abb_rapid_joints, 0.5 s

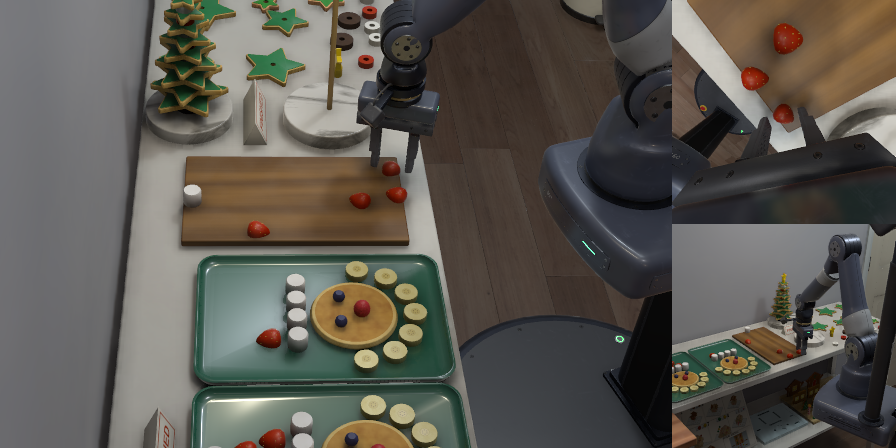R joints 22 31 108 0 41 -79, 393 -137 29, 0 0 -100, 83 -56 0, 41. Torso joints 505. Base. Camera 987 1022 1081, -30 -68 -68, -93 36 5
MoveAbsJ [22.4,31.4,108.0,0.0,40.8,-78.7], vmax, fine, tool0;
g_MoveTo 40.9;
Set_torso [505.3];
Set_base [0.0,0.0,0.0];

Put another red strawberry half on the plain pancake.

MoveAbsJ [22.4,31.9,108.0,-0.1,40.4,-78.6], vmax, fine, tool0;
g_MoveTo 25.8;
